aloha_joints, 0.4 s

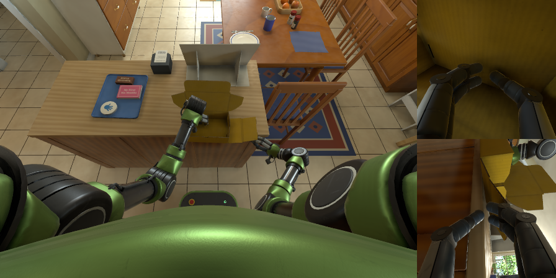R joints 42 -5 81 49 -88 -107, 440 -254 828, 53 85 0, 0 0 100, 4, tips 0 -12 144, 12 8 147, -12 9 148. L joints -22 11 92 -21 -98 -67, 546 31 844, 21 -38 -90, 5 92 -38, 11, tips 0 14 145, 12 -14 147, -12 -14 146. Torso joints 653. Base. Head 0 66. Camera 88 -4 1636, 41 0 -91, 0 -100 0
[-0.386, 0.185, 1.605, -0.365, -1.711, -1.176, 0.08, 0.000, 0.014, 0.145, 0.012, -0.014, 0.147, -0.012, -0.014, 0.146, 0.739, -0.091, 1.417, 0.853, -1.544, -1.871, 0.03, 0.000, -0.012, 0.144, 0.012, 0.008, 0.147, -0.012, 0.009, 0.148, 0.653, 0.000, 0.000, 0.000, -0.004, 1.150]

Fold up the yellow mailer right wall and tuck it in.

[-0.380, 0.182, 1.577, -0.367, -1.690, -1.173, 0.35, 0.000, 0.048, 0.150, 0.012, -0.014, 0.147, -0.012, -0.014, 0.147, 0.621, -0.165, 1.662, 0.872, -1.568, -1.666, 0.39, 0.000, -0.032, 0.145, 0.012, 0.038, 0.145, -0.012, 0.031, 0.148, 0.652, 0.000, 0.000, 0.000, -0.004, 1.150]
